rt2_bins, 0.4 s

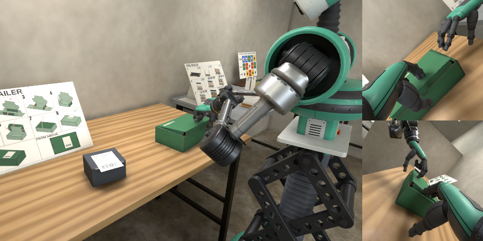R 495 -210 856, 5 55 -83, 6 83 55, 93, tips 15 -8 124, 21 102 125, 4 97 126, -13 102 122, -28 100 105. L 442 -32 881, 24 -8 -97, -93 26 -26, 56, tips 15 -12 124, 24 -82 125, 7 -85 126, -10 -40 64, -22 -39 58. Base. Camera -83 905 1308, 53 -77 -36, -81 -59 6

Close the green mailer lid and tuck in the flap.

0 114 107 168 93 132 108 2 128 128 128 128 125 130 128 132 127 128 128 128 128 128 128 128 129 114 128 128 128 108 128 128 128 128 128 128 127 129 127 128 128 128 128 128 128 128 128 128
